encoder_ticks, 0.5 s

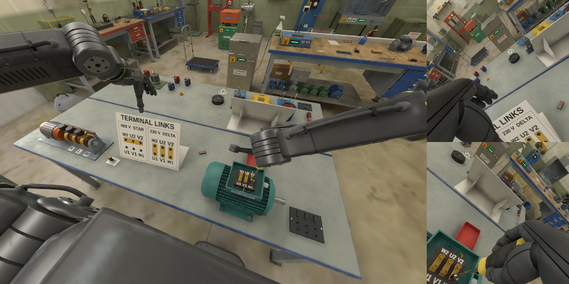R joints 120 16 -122 127 68 -75 122, 420 -36 394, -4 -6 -100, 99 -15 -3, 22, tips 11 28 104, 18 61 105, 3 65 104, -10 59 102, -23 60 92. L joints 7 109 4 124 83 -64 53, 443 371 527, 0 0 -100, -98 -21 0, 81, tips 13 10 103, 18 -89 104, 3 -90 105, -11 -90 102, -24 -88 86. Torso joints 937. Base. Camera 125 28 803, 61 21 -77, 33 -94 0
3409,2226,661,3495,2825,1198,3433,22,11,28,104,18,61,105,3,65,104,-10,59,102,-23,60,92,2130,3290,2093,3464,2996,1322,2649,81,13,10,103,18,-89,104,3,-90,105,-11,-90,102,-24,-88,86,937,0,0,2048

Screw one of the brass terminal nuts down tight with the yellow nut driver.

3517,2206,586,3527,2821,1324,3402,7,16,54,93,17,45,101,4,56,102,-10,59,102,-23,61,92,2131,3292,2096,3468,2998,1320,2653,81,13,10,103,18,-89,104,3,-90,105,-11,-90,102,-24,-88,86,936,0,0,2048
